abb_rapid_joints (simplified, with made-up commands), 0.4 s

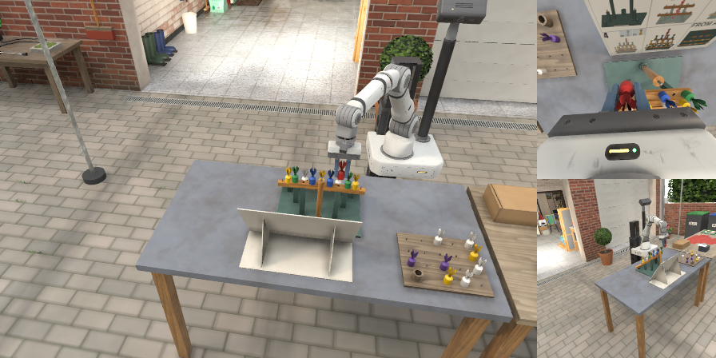R joints 32 33 64 4 77 -30, 612 -330 300, 12 0 -99, -5 -100 -1, 25. Torso joints 422. Base. Camera 1704 -461 1126, -78 -10 -62, -12 99 -1
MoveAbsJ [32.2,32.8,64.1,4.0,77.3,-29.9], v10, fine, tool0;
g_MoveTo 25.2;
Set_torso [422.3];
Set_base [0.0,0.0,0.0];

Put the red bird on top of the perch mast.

MoveAbsJ [37.3,39.3,50.5,4.2,84.7,-34.5], v200, fine, tool0;
g_MoveTo 17.4;
